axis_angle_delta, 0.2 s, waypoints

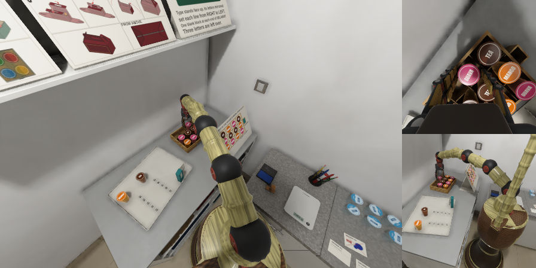R 896 5 903, 9 -2 -100, -30 -96 -1, 65. Base. Camera 57 167 1752, 62 -21 -76, -32 -95 0

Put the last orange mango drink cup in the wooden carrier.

position: 0.0 0.1 1.3
base: 0.0 0.0 0.0
